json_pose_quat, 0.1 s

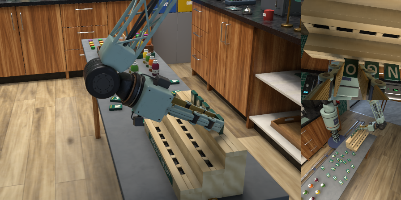R 660 -26 177, -88 -1 -47, 0 -100 1, 35. Camera 1034 858 642, -20 -90 -39, -97 23 -2
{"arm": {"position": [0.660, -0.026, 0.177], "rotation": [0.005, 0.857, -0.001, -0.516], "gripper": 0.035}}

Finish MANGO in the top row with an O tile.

{"arm": {"position": [0.660, -0.026, 0.172], "rotation": [0.005, 0.857, -0.001, -0.515], "gripper": 0.025}}
